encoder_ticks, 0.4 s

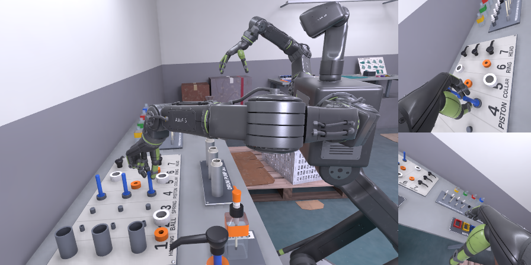R joints 21 118 23 113 117 -84 31, 329 -344 334, 0 0 -100, 100 0 0, 96, tips 15 -12 123, 21 106 124, 4 106 125, -13 107 122, -28 104 102. L joints 108 49 -111 90 96 -47 10, 576 213 75, -1 0 -100, -86 51 1, 15, tips 15 -32 124, 24 -62 125, 6 -61 125, -10 -40 66, -22 -39 60. Torso joints 341. Base. Camera 313 822 413, 16 -94 -31, -99 -15 -4
2283,3391,2309,3337,3374,1097,2405,96,15,-12,123,21,106,124,4,106,125,-13,107,122,-28,104,102,3277,2602,786,3073,3137,1516,2167,15,15,-32,124,24,-62,125,6,-61,125,-10,-40,66,-22,-39,60,341,0,0,2048

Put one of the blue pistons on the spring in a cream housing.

2283,3391,2309,3337,3374,1097,2405,96,15,-12,123,21,106,124,4,106,125,-13,107,122,-28,104,102,3277,2602,786,3073,3137,1516,2167,2,15,-38,124,24,-54,125,6,-53,125,-10,-40,66,-21,-39,60,341,0,0,2048
